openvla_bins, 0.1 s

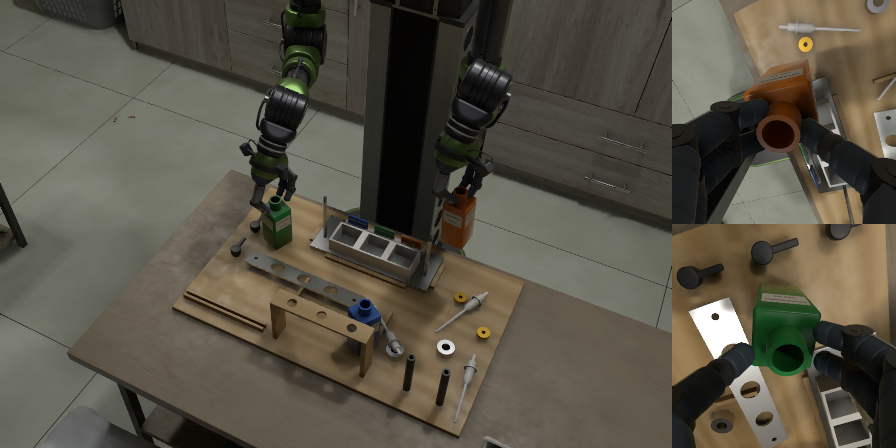R -135 -51 1626, 4 64 77, 62 -62 48, 40, tips 0 -29 145, 12 28 147, -12 28 147. L 238 -59 1425, 16 65 74, -80 52 -28, 17, tips 0 17 143, 12 -18 146, -12 -17 146. Base. Camera 1298, 1 -68 -73

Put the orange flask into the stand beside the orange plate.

128 128 128 128 128 128 80 128 128 128 128 128 128 128 128 128 110 126 128 127 126 130 5 128 128 128 128 128 128 128 128 128 128 128 128
